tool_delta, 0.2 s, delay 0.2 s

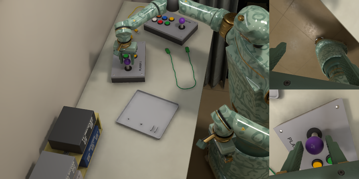R -144 1322 1353, 0 100 0, -98 0 21, 47. L 206 1158 689, 0 100 0, -26 0 97, 110. Base. Camera 1426, -6 75 66, 100 8 0

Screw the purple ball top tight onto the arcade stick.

R499500500500501398500 L500500500 B500500500
